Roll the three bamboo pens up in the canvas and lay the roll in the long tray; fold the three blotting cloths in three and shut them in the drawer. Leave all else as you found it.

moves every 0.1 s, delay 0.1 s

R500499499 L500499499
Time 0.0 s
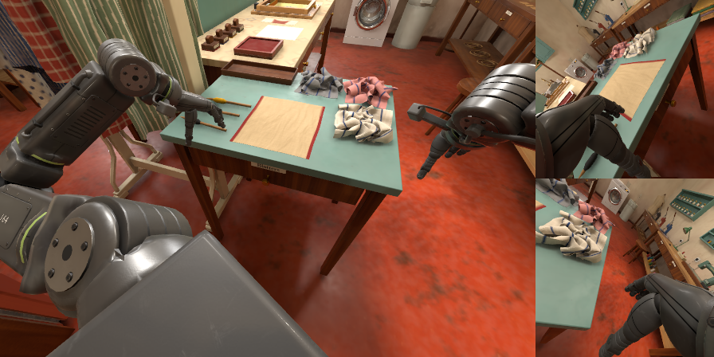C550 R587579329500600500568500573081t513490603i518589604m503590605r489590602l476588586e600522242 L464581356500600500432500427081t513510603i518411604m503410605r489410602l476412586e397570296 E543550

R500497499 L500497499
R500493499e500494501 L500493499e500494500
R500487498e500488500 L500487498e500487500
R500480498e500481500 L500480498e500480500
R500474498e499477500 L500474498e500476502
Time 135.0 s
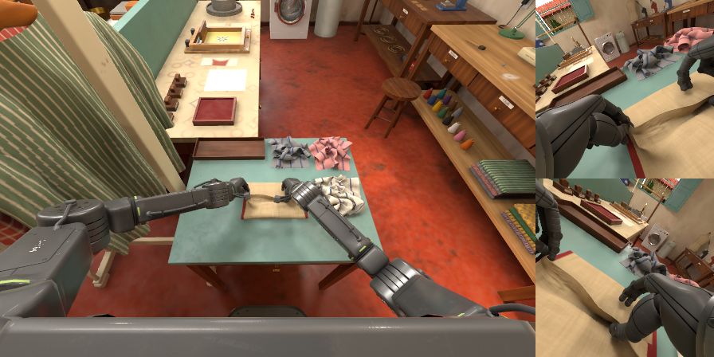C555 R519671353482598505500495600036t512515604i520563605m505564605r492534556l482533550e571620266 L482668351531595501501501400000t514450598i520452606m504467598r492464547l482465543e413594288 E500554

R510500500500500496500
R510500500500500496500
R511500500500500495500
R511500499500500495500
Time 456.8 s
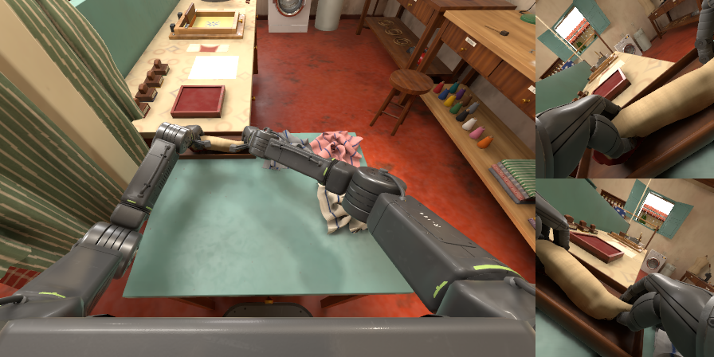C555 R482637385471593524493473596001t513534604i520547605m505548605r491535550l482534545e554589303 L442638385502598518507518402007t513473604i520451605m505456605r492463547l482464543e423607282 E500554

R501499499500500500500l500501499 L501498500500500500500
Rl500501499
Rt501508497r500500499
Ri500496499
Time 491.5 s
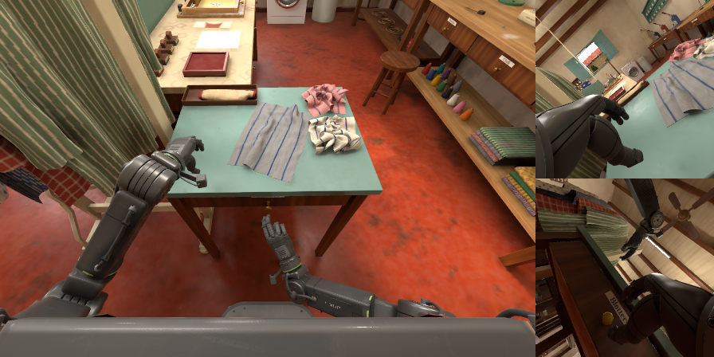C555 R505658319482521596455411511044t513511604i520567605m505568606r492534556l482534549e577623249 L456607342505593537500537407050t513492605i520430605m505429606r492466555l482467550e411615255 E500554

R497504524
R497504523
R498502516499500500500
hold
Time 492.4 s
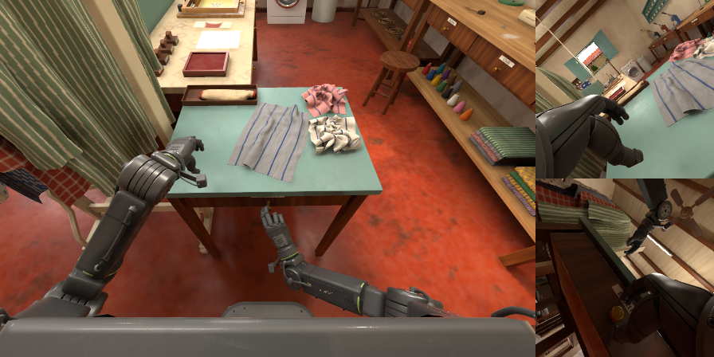C555 R504660328482521596455411511042t513512604i519566605m505567606r492534556l482533550e573623255 L456607342505593537500537407050t513492605i520430605m505429606r492466555l482467550e411615255 E500554

R500500506r500500499
R500500506r500500501
R500500507501500500500
R500499506
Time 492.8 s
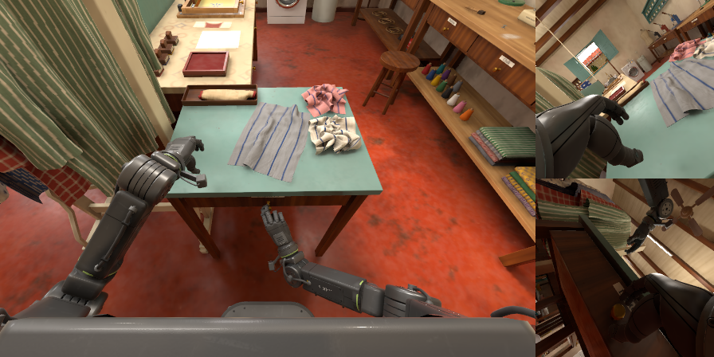C555 R504660330482521596455411511040t513513604i519565605m505566606r492534555l482533550e572623256 L456607342505593537500537407050t513492605i520430605m505429606r492466555l482467550e411615255 E500554

R500499507
R501499506
hold
R501500502r500500499
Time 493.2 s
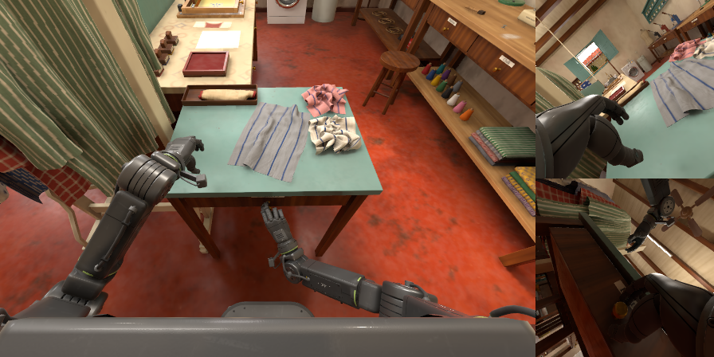C555 R504660332482521596455411511040t513513604i519565605m505566606r492534556l482533550e571623258 L456607342505593537500537407050t513492605i520430605m505429606r492466555l482467550e411615255 E500554

hold
hold
hold
Rt500502500i500498500m500497500
Rt500505500i500495500m500494500
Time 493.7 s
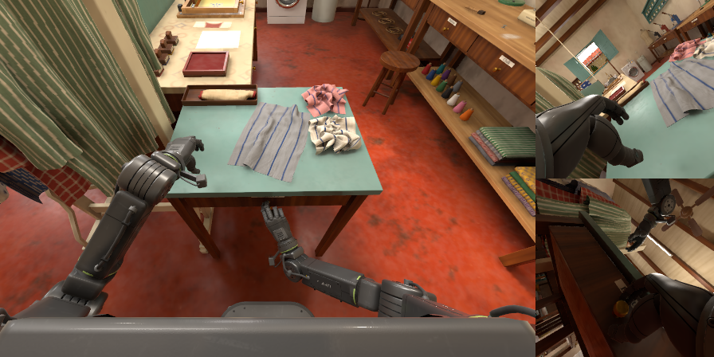C555 R504660333482521596455411511040t513513604i519565605m505566606r492534555l482533550e571623258 L456607342505593537500537407050t513492605i520430605m505429606r492466555l482467550e411615255 E500554

hold
Rt500504500i500495500m500494500
Rt500504500i500495500m500494500
Rt500504500i500495500m500494500
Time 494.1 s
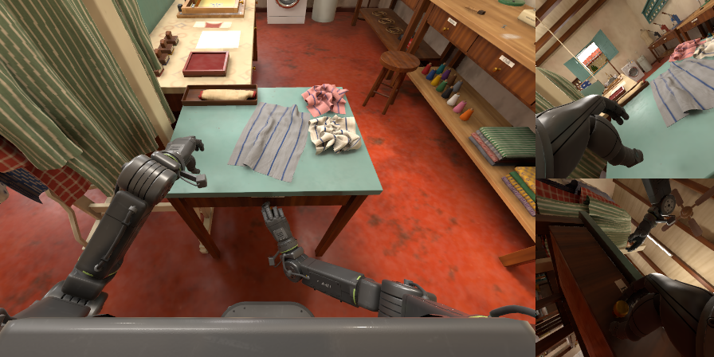C555 R504660333482521596455411511029t513518604i519560605m505559606r492534555l482533550e571623258 L456607342505593537500537407050t513492605i520430605m505429606r492466555l482467550e411615255 E500554

R500499499t500504500i500495500m500494500
Rt500504500i500499500m500494500
Rt500504500m500494500
Rt500504500m500494500
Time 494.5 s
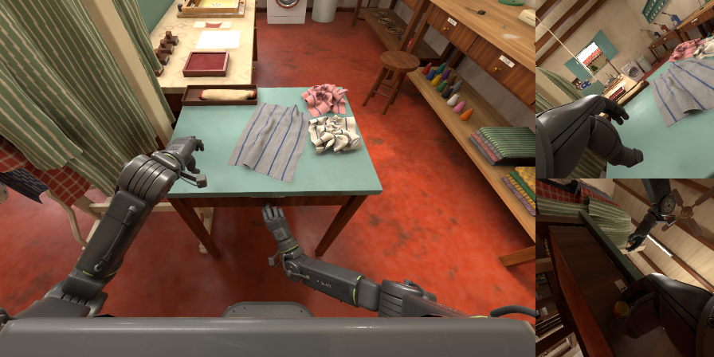C555 R504660333482521596455411511019t513522605i520557606m505551606r492534555l482533550e571623258 L456607342505593537500537407050t513492605i520430605m505429606r492466555l482467550e411615255 E500554

Rt500504500m500494500
Rt500505500m500493499
Rt500501500i500498500m500497499
Rt501513496i499492498m500494496r500500499l500500499
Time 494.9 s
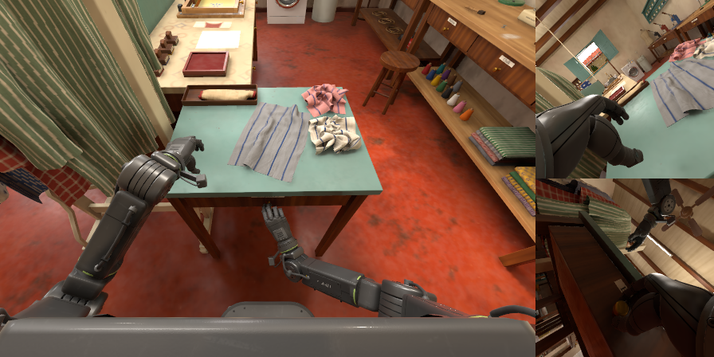C555 R504660333482521596455411511014t513525605i520557606m505546607r492534555l482533550e571623258 L456607342505593537500537407050t513492605i520430605m505429606r492466555l482467550e411615255 E500554

Rt502525489i498485495m500490493r500500497l500500498
Rt503526488i498484495m499489494
Rt503527487i498484495m499488493l501500498
Rt505528486i498483494r500500498l501500498
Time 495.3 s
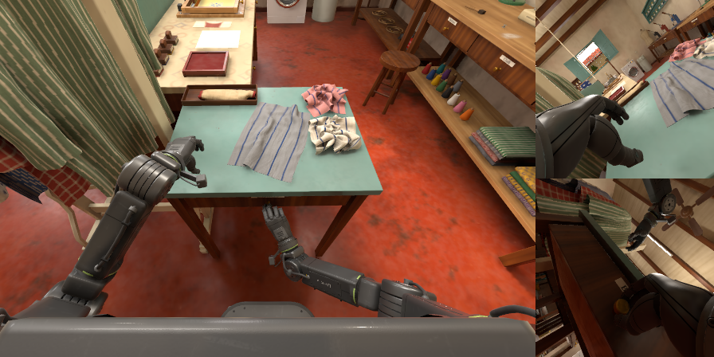C555 R504660333482521596455411511004t512531603i519554605m504540603r492534553l482533548e571623258 L456607342505593537500537407050t513492605i520430605m505429606r492466555l482467550e411615255 E500554

Rt505529484i498481492m501496497r500500498
Rt505530484i498480492m501495498r500500498l500500498
Rr500500498l500500498
hold
Ri496480492r500500498l500501498
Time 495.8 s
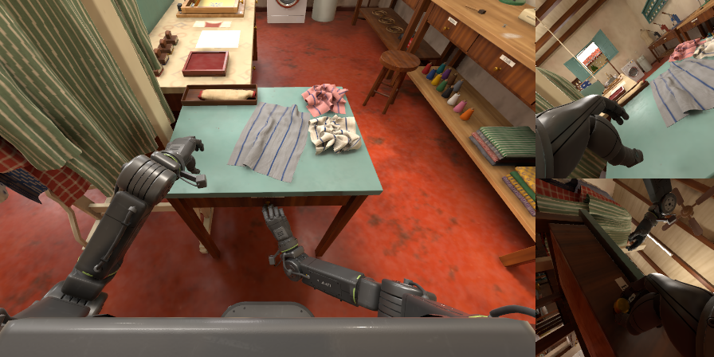C555 R504660333482521596455411511001t512532603i521554605m504537602r492533550l482533545e571623258 L456607341505593537500537407050t513492605i520430605m505429606r492466555l482467550e411615255 E500554

hold
Rm501497499r500501498
R499498494
R498498493
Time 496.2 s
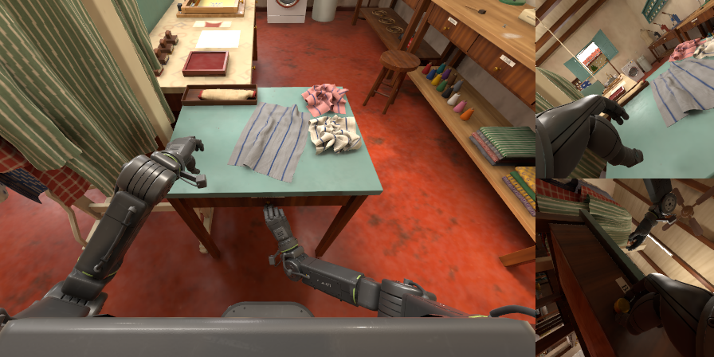C555 R504660333482521596455411511001t512532603i515554605m504538603r492534548l482534543e571623258 L456607341505593537500537407050t513492605i520430605m505429606r492466555l482467550e411615255 E500554

R497499491t505530483i501479492m499494496r499501499l500501499
R496499490
R496499488
R495500486500499499500t505530483m499496498r500501500
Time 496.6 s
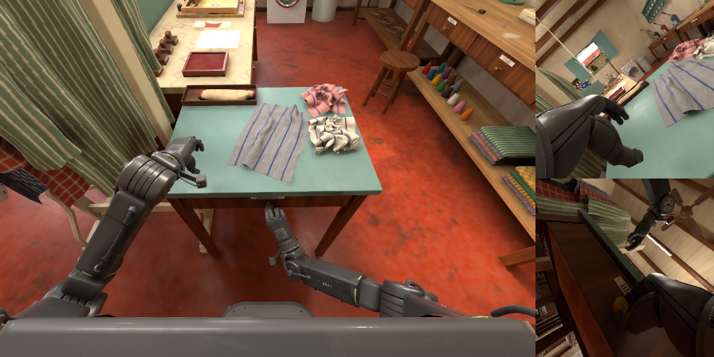C555 R504660333482520596455411511000t513533603i514551604m505536602r491535547l482535543e571623258 L455607341505593537500537407050t513492605i520430605m505429606r492466555l482467550e410615255 E500554

R495500485
R495500485
R495500484t504531482i502480491r500501500
R495500483
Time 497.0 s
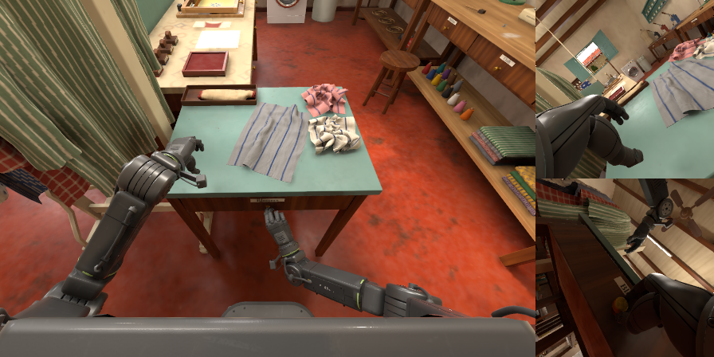C555 R504660330482521596455411510000t512533603i515551604m505537603r492536547l482535543e572623256 L455607342505593537500537407050t513492605i520430605m505429606r492466555l482467550e410615255 E500554

R495500482t505530483i502482493m498489492
R494500481
R494501480
R494501480
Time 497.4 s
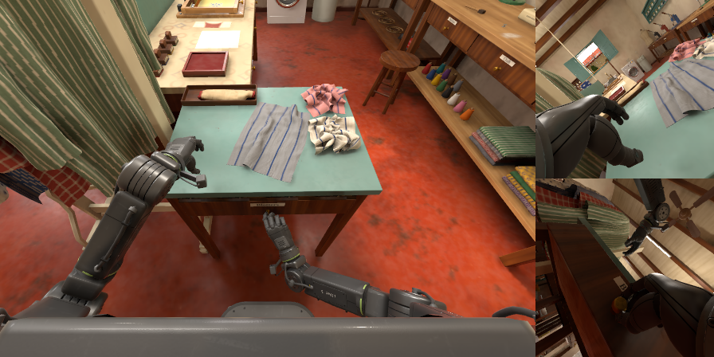C555 R504660326482520596455411510000t512533603i522552605m505535601r492536547l482535543e574623254 L455607342505593537500537407050t513492605i520430605m505429606r492466555l482467550e410615255 E500554

R494501478
R494501477
R494501475
R494501474
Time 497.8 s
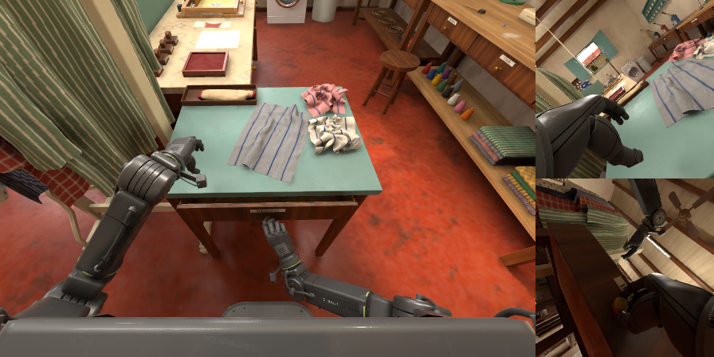C555 R504660320482520596455411511000t512533603i523552605m505535601r492536547l482535543e575624251 L455607342505593537500537407050t513492605i520430605m505429606r492466555l482467550e410615255 E500554

R494501473
R495501473
R495501472
R495500470
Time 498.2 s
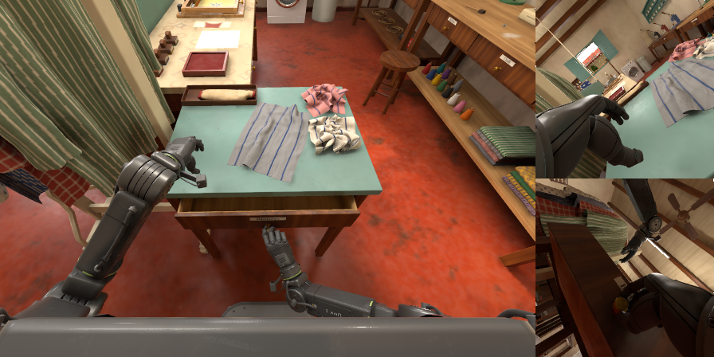C555 R504660313482521596455411511000t512533603i523552605m504535601r492536547l482535543e577624247 L455607342505593537500537407050t513492605i520430605m505429606r492466555l482467550e410615255 E500554

R494500469
R494501468
R494501467
R495501466e499501478
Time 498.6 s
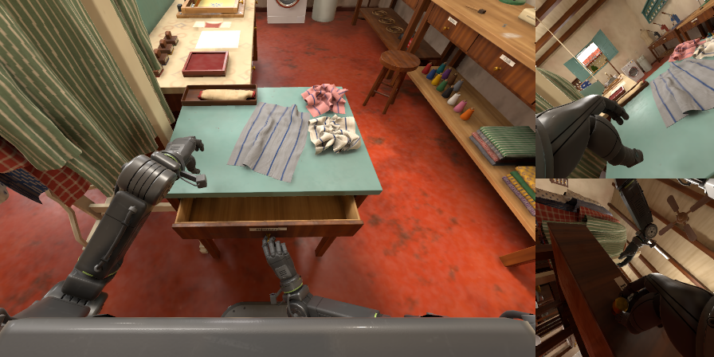C555 R504660306482521596455411511000t512533603i523552605m504535601r492536547l482535543e578624243 L455607342505593537500537407050t513492605i520430605m505429606r492466555l482467550e410615255 E500554

R495500465e498501473
R494500465e498500473
R494501468
R494500473
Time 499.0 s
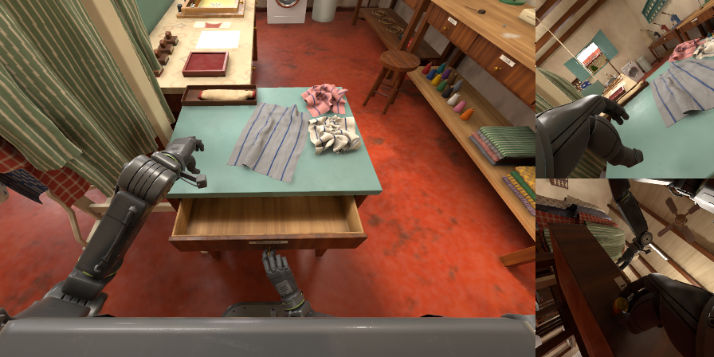C555 R505660296482521596455411511000t512533603i523552605m504535601r492536547l482535543e579624235 L455607342505593537500537407050t513492605i520430605m505429606r492466555l482467550e410615255 E500554

R494500480
hold
hold
hold
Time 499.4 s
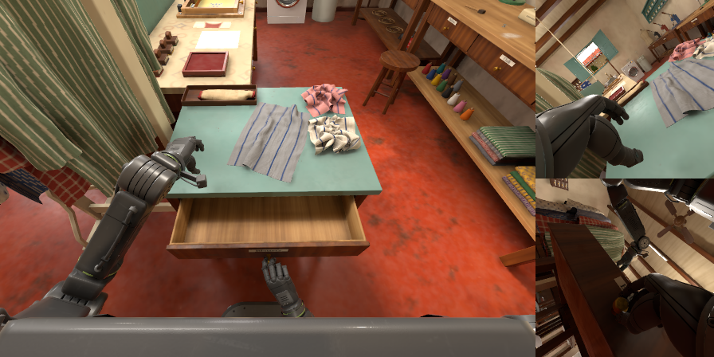C555 R505660290482521596455411511000t512533603i523551605m504535601r492536547l482535543e579623232 L455607342505593537500537407050t513492605i520430605m505429606r492466555l482467550e410615255 E500554

R496500494
R498500494
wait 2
R497500495
hold
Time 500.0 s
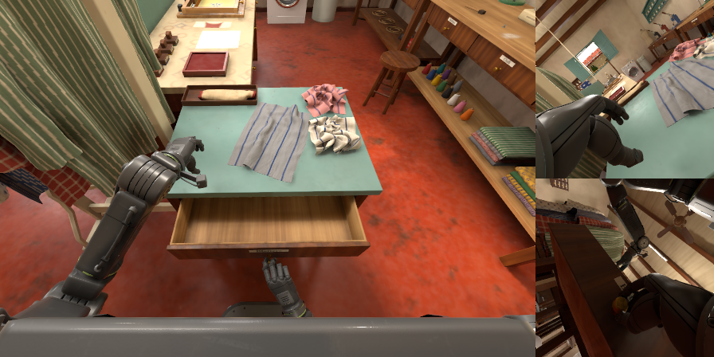C555 R505660290482521596455411511000t512533603i524552605m504535601r492536547l482535543e580623232 L456607342505593537500537407050t513492605i520430605m505429606r492466555l482467550e411615255 E500554

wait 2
B499500500
B497500500
B495500500
B493500500
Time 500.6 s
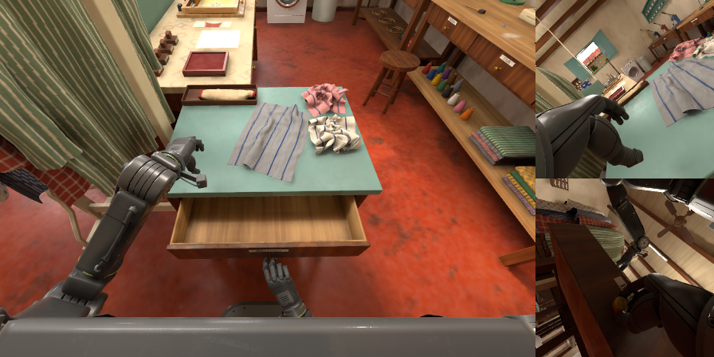C555 R505660290482521596455411511000t512533603i524552605m504535601r492536547l482535543e580623232 L456607342505593537500537407050t513492605i520430605m505429606r492466555l482467550e411615255 E500554

B491500500
B490500500
B489500500
B487500500
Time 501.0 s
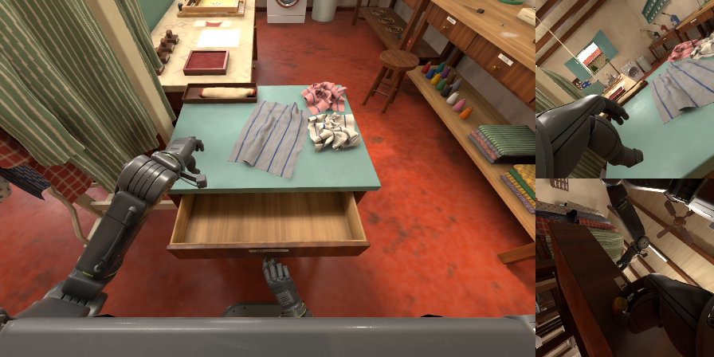C555 R505660290482521596455411510000t512533603i524552605m504535601r492536547l482535543e580623233 L456607342505593537500537407050t513492605i520430605m505429606r492466555l482467550e411615255 E500554

B486500500
B485500500
B484500500
B483500500
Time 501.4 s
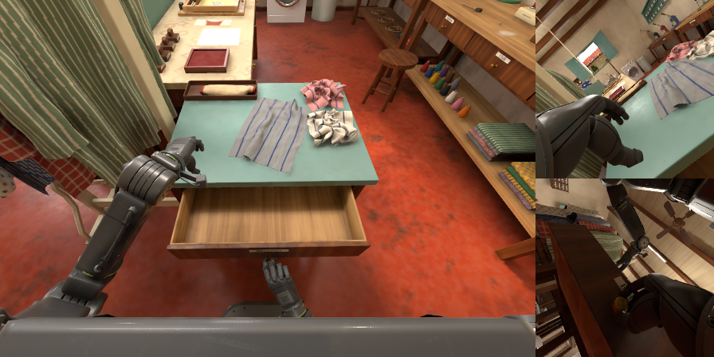C555 R505660290482521596455411511000t512533603i524552605m504535601r492536547l482535543e580623233 L455607342505593537500537407050t513492605i520430605m505429606r492466555l482467550e410615256 E500554

B483500500
B483500500
B483500500
R499499494500500500500 B506500500
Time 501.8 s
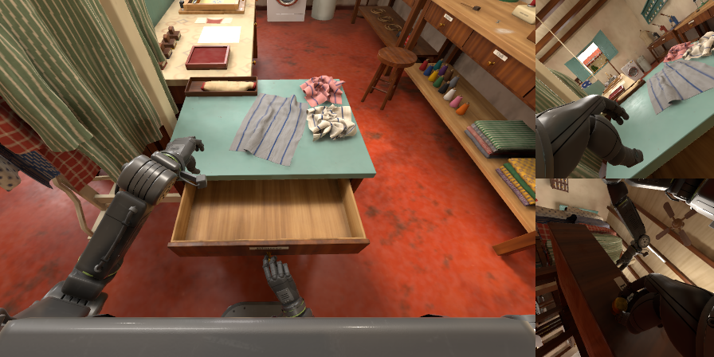C555 R505660292483521596455411511000t512533603i524553605m504535601r492536547l482535543e580623233 L456608341505593537500537407050t513492605i520430605m505429606r492466555l482467550e411615255 E500554

hold
R499500491500499500500
R499500498t505531483i493482493m499491494
hold
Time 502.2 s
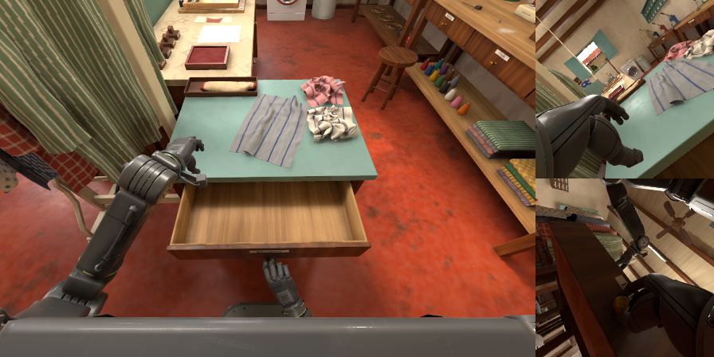C555 R506660290483521596455411511000t512534602i524551605m504535601r492536547l482535543e581623230 L456608341505593537500537407050t513492605i520430605m505429606r492466555l482467550e411614253 E500554

hold
hold
hold
Rt505529482i498479491m498491493
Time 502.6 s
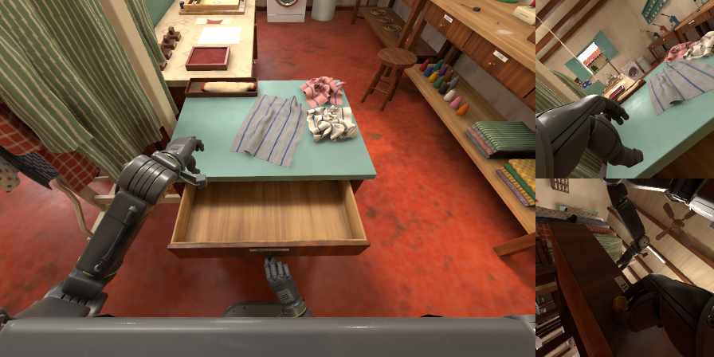C555 R506660291482520596455412510000t512534603i519552606m504534602r492536547l482535543e581623233 L456607342505593537500537407050t513492605i520430605m505429606r492466555l482467550e411615255 E500554

hold
R500499499500500500500
Rt503527483m498494496
Rt506524484i503486494m498498498
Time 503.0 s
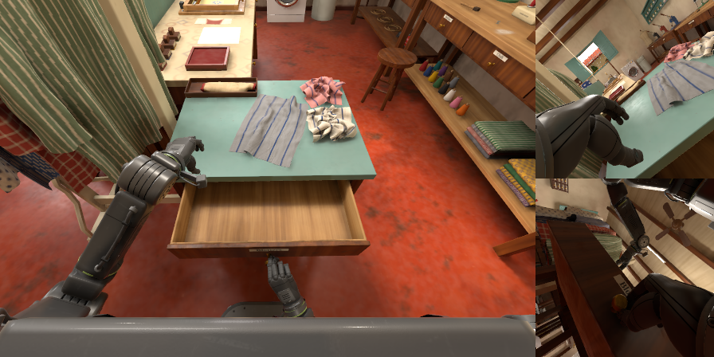C555 R506660292482520596455411510000t513539601i514547604m504529598r492536547l482535543e580623233 L455607342505593537500537407050t513492605i520430605m505429606r492466555l482467550e410615255 E500554

Ri504486494
Rt506523485m498498498
R494503495
R497502498500499499500t503518489m499497499
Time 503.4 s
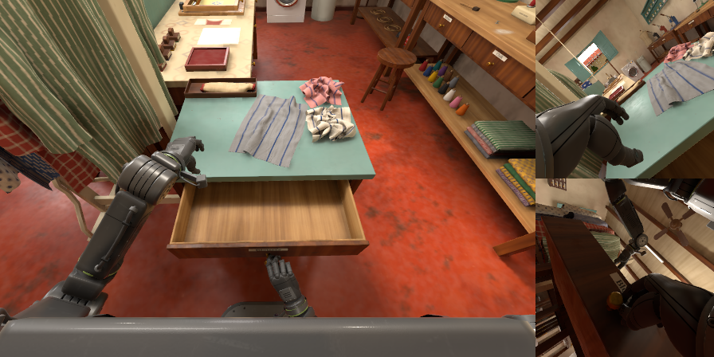C555 R507658293483518597456411509000t516546597i523545603m503529598r492536547l482535543e580623233 L455607342504593537500537407050t513492605i520430605m505429606r492466555l482467550e410615256 E500554

Rt501512492i494489495m499497499
R498500499500500499500t501508495
Rt501508495m499497498
hold
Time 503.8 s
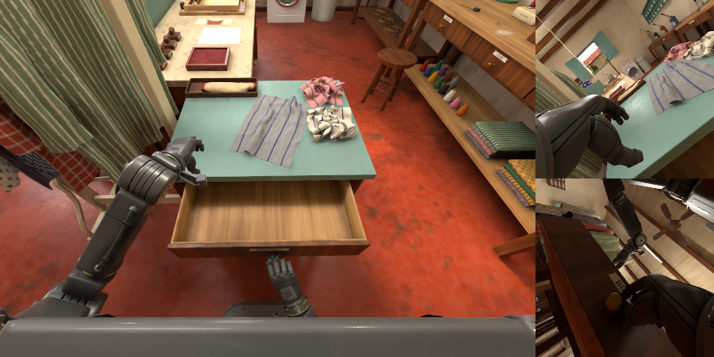C555 R508658293484518597456411509000t516553594i522542603m503528598r492536547l482535543e582623234 L456607342505593537500537407050t513492605i520430605m505429606r492466555l482467550e411615256 E500554

Rt501510495i495491496m500496498
R500501499t500505497i496494497m500500499l500500501
R501501499t498488505i498504500m502513505r500499503l501498502
R503500499t497467509i500518502m502531507r500497505l501499504e500498494
R504499499t498464509i500523502m502533507r500499504l501498506e500498491
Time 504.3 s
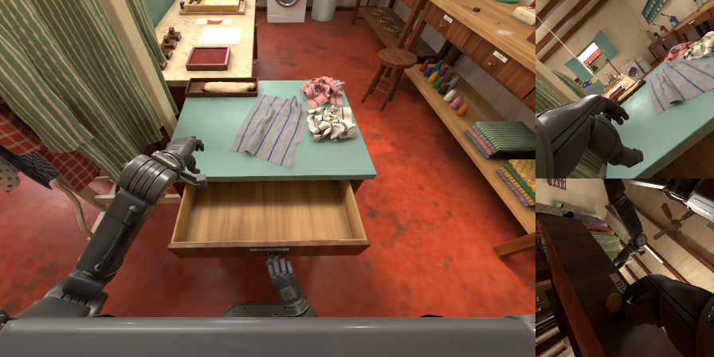C555 R508658293484518597456411509000t515552595i521543602m504531598r492535549l482534544e582623233 L456607342505593537500537407050t513492605i520430605m505429606r492466555l482467550e411615256 E500554

R505498499t497462510i501521503m500533507r500500502e501498491
R505498500t498475504i500514502m499521503r500500502
R505498502i499505501m499516503
R505498502t500496500m500514503r500500502l500500501
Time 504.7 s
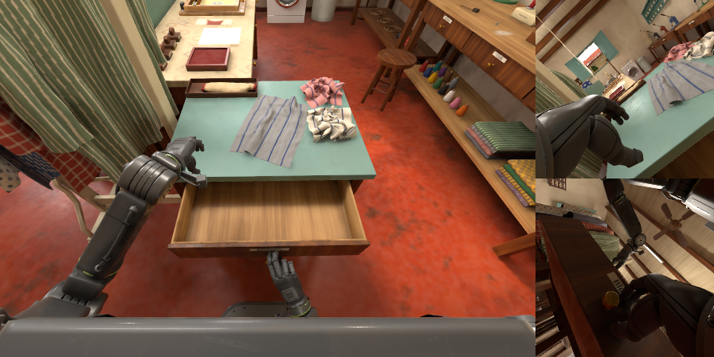C555 R509658293484518597455411509036t512514605i522566605m505559603r492534553l482532549e583622231 L456608342505593537500537407050t513492605i520430605m505429606r492466555l482467550e411615256 E500554

Ri498500500m500513503r500500502
Rt501500500i499499500m501513503
hold
Rm501512503r500500501
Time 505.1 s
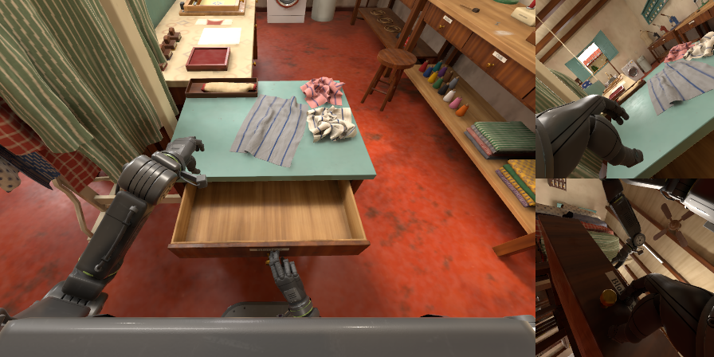C555 R510657292484518597455411509040t513512605i520566606m505564604r492534555l482532550e584622231 L456608342505593537500537407050t513492605i520430605m505429606r492466555l482467550e411615256 E500554

Rt500501500
R500499504
Rm500512503 B496500500
B484500499
Rm500512503 B469500499
Rm500505502 B461500500
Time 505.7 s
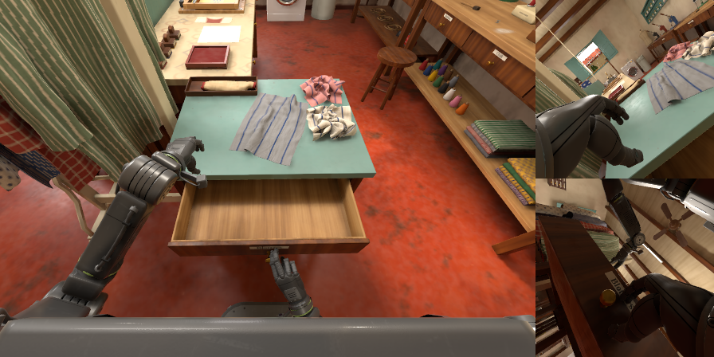C555 R511658292484518597455411509044t513513605i520566606m506574607r492534555l482532550e584622230 L456608341505593537500537407050t513492605i520430605m505429606r492466555l482467550e411614255 E500554

Rm500493499 B465500500
Rm499490498 B480500500
hold
Rm500496499
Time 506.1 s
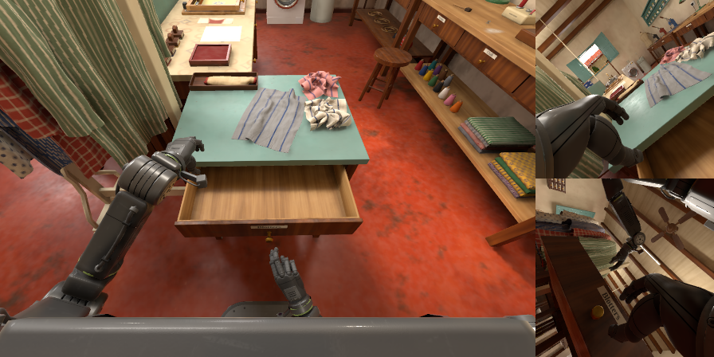C554 R510657295484517597456411508042t513513605i520566606m506570606r492534555l482532550e584622234 L456607343505592538500538408050t513492605i520430605m505429606r492466555l482467550e411615258 E500554

hold
hold
hold
hold
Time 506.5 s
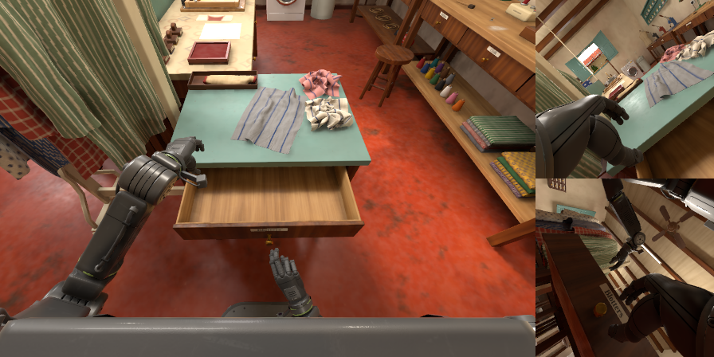C555 R510657293484518597455411509040t513513605i520566606m506566605r492534555l482532550e584622231 L456608342505593537500537407050t513492605i520430605m505429606r492466555l482467550e411615255 E500554

hold
hold
hold
hold
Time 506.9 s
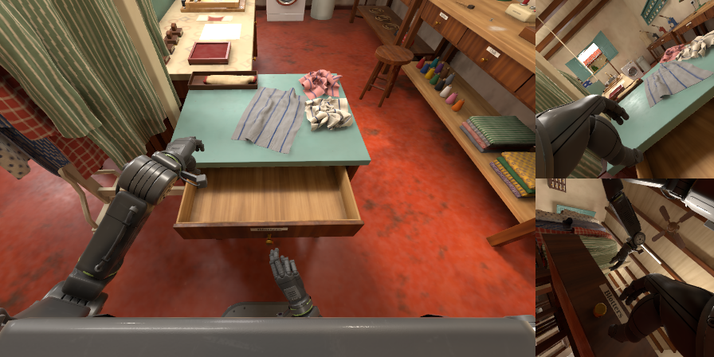C555 R510657293484518597455411509040t513513605i520566606m506566605r492534555l482532550e584622231 L456608342505593537500537407050t513492605i520430605m505429606r492466555l482467550e411615255 E500554

R502495499497501501500t500498500i500502500m500501500
R503489500493501503500t500495500i500505500m500505500
R505483500488502505500
R507479501486502506500
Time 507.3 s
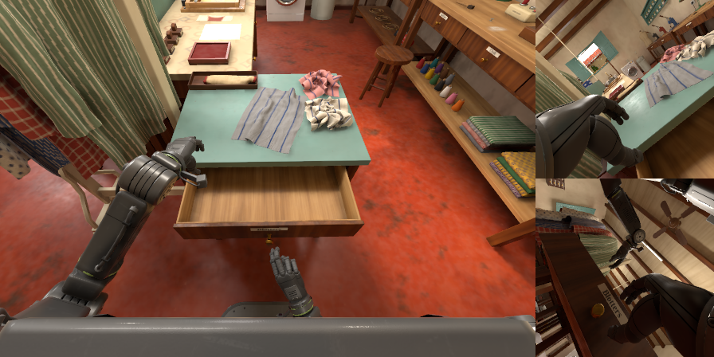C555 R511655293484523596457411514046t513510605i520569606m506569605r492534555l482532550e585621230 L456608342505593537500537407050t513492605i520430605m505429606r492466555l482467550e411615255 E500554

R507477501484503506500
R508476502483503507500
R507477502483503507500
R507478502483502507500
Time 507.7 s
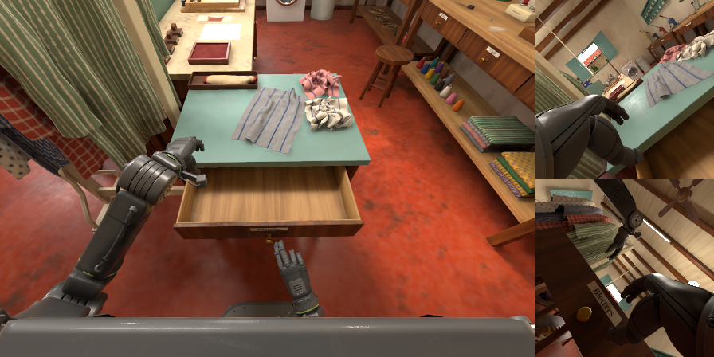C555 R513648294485540590465412533050t513508605i520570606m506571605r492534555l482532550e591618225 L456608342505593537500537407050t513492605i520430605m505429606r492466555l482467550e411615255 E500554

R507479503483503507500
R508481504483503507500
R507482505483503507500
R507484505483503506500t500497500i500503500m500502500
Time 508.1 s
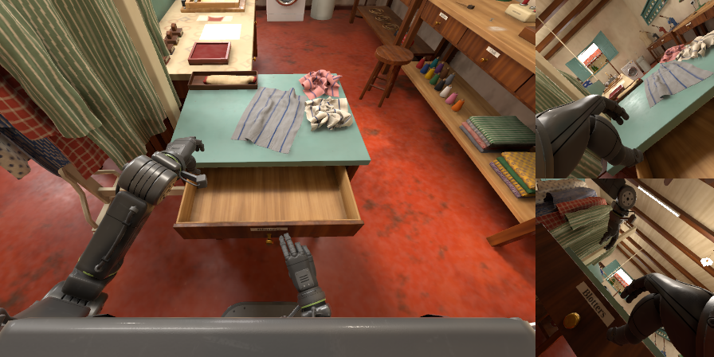C555 R516642295484557580473419552050t513508605i520570606m506571605r492534555l482532550e596614221 L456608342505593537500537407050t513492605i520430605m505429606r492466555l482467550e411615255 E500554

R507485505483503506500
R507487506483503504500
R507488508483504502500
R507489511483504499500
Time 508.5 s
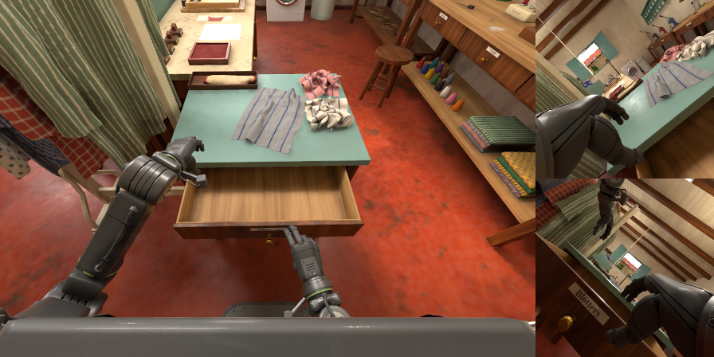C555 R518638297482572568480430569054t513506605i520573606m506573605r492534555l482532550e598612218 L456608342505593537500537407050t513492605i520430605m505429606r492466555l482467550e411615255 E500554

R507490514483504497500
R507490516482504496500
R506491518482504496500
R505492518482504496500
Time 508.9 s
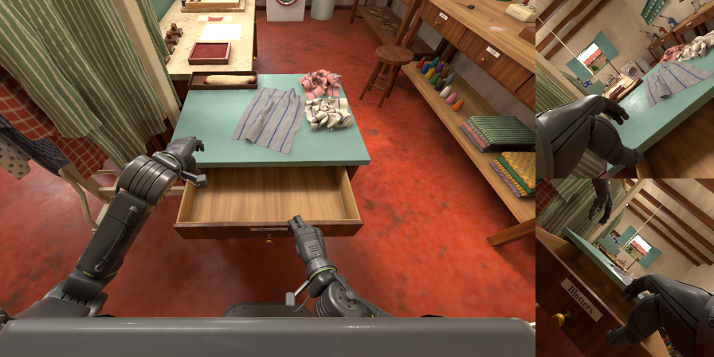C555 R521635301487583554482444581055t513506605i520573606m506573605r492534555l482532550e597613222 L456608342505593537500537407050t513492605i520430605m505429606r492466555l482467550e411615255 E500554

R504493518482504496500
R504495518482504496500e479515529
R502499518482505496500e471517524
R501505517482505497500e465518517
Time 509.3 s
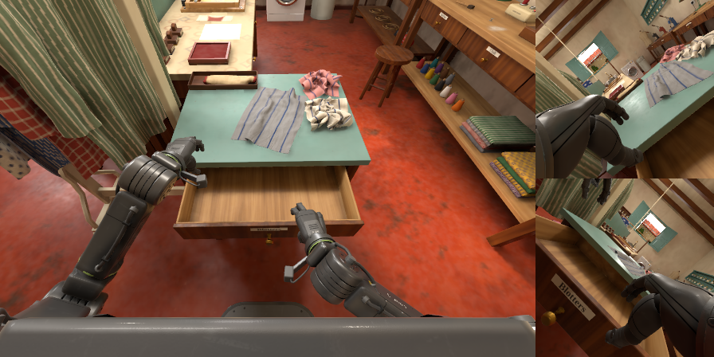C555 R523633308494594533484466593055t513506605i520573606m506573605r492534555l482532550e593618232 L456608342505593537500537407050t513492605i520430605m505429606r492466555l482467550e411615255 E500554

R500515513483505498500e464516508
R499524510486505498500e468513500
R500530505491503499500e475508490
R500532501496502499500e482505482
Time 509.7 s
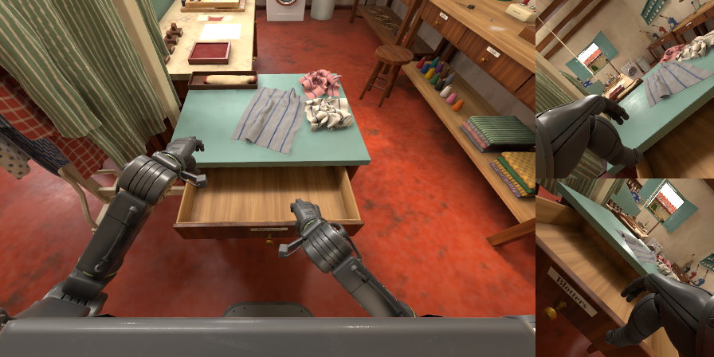C555 R523639312498599514489486598055t513506605i520573606m506573605r492534555l482532550e581623235 L456608342505593537500537407050t513492605i520430605m505429606r492466555l482467550e411615255 E500554

R501529498e490502482
R501523497
R500514498
hold
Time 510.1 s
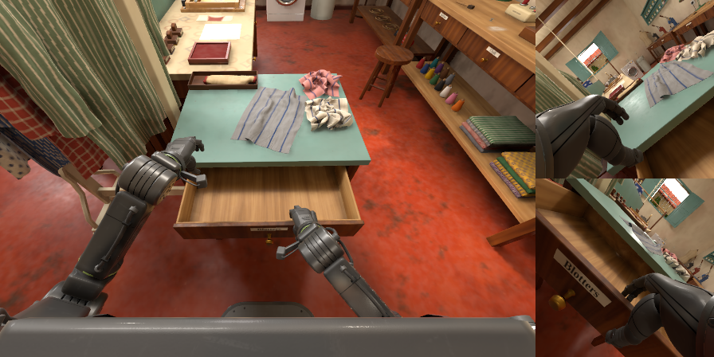C555 R523648312499599512490488599055t513506605i520573606m506573605r492534555l482532550e577624230 L456608342505593537500537407050t513492605i520430605m505429606r492466555l482467550e411615255 E500554

hold
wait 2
R501499498
R501500496
R501500494
